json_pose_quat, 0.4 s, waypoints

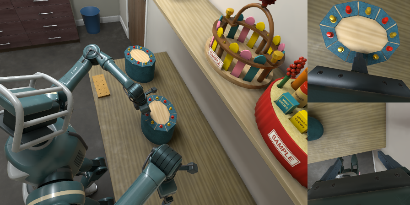R 384 -288 413, 0 0 -100, 0 -100 0, 110. L 503 143 189, 34 0 -94, 0 -100 0, 0. Base. Camera 263 -437 1080, 26 56 -79, 94 -33 7
{"right": {"position": [0.384, -0.288, 0.413], "rotation": [0.000, -1.000, 0.000, 0.000], "gripper": 0.110}, "left": {"position": [0.503, 0.143, 0.189], "rotation": [0.001, 0.985, -0.002, 0.174], "gripper": 0.000}, "base": [0.000, 0.000, 0.000]}

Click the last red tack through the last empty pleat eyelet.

{"right": {"position": [0.385, -0.288, 0.413]}, "left": {"position": [0.506, 0.143, 0.160], "rotation": [0.003, 0.985, -0.001, 0.170]}, "base": [0.000, 0.001, 0.000]}
